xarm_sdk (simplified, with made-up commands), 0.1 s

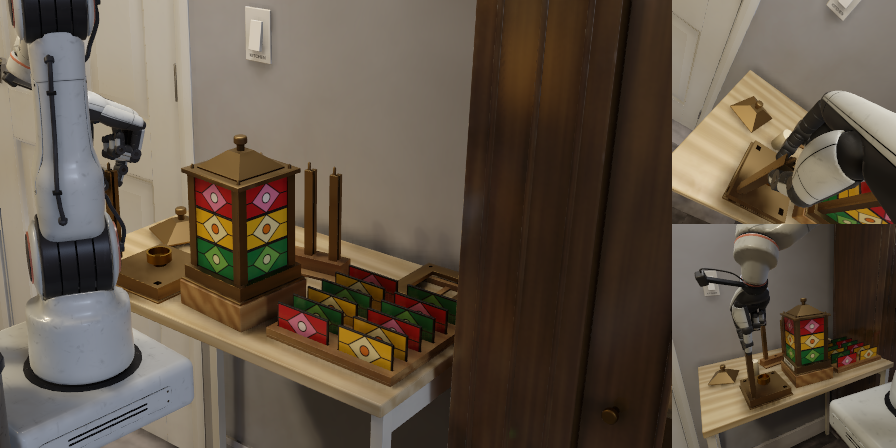R 364 354 207, 4 -1 -100, 100 7 4, 3, tips 22 50 176, 23 83 177, 10 64 89, -14 61 80, -31 59 72. Base. Camera -649 -1172 850, 68 63 -38, 69 -73 1
arm.set_servo_cartesian([363.9, 354.1, 206.7, 177.9, 0.5, 94.0])
arm.set_gripper_position(16)
arm.move_thumb(21.6, 49.8, 175.9)
arm.move_index(22.5, 83.4, 177.5)
arm.move_middle(9.7, 63.8, 89.4)
arm.move_ring(-14.1, 60.5, 79.9)
arm.move_little(-30.9, 59.0, 72.3)
base.move(0.0, 0.0, 0.0)

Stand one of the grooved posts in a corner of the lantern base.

arm.set_servo_cartesian([364.0, 354.0, 204.2, 177.8, 0.5, 94.0])
arm.set_gripper_position(0)
arm.move_thumb(22.7, 63.2, 171.9)
arm.move_index(24.3, 71.2, 173.3)
arm.move_middle(9.7, 63.8, 89.2)
arm.move_ring(-14.7, 60.2, 80.3)
arm.move_little(-30.3, 58.6, 72.8)
base.move(0.0, -0.1, 0.0)
